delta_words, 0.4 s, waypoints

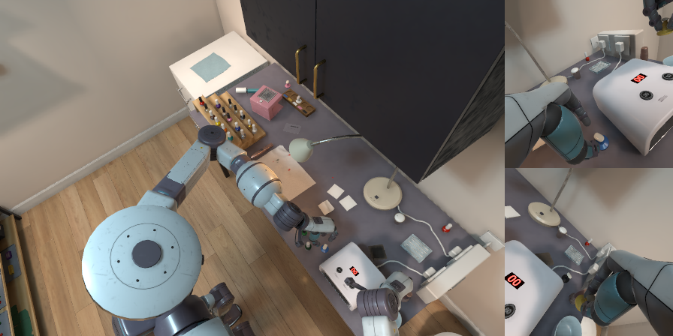R 284 1169 172, 9 99 -14, 79 1 61, 0, tips 22 44 153, 25 70 155, 9 55 78. L 91 1271 397, 6 98 -20, -95 0 -31, 18, tips 22 -31 153, 23 -85 154, 9 -54 93. Base. Camera 1339, -13 85 51, 99 16 0

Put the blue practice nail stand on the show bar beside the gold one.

R down 1 away 1 tipaway 0 open 1t502511497i502489496m500500500 L right 2 down 30 near 8 close 2t500499500i500503501m500500500 B500500500
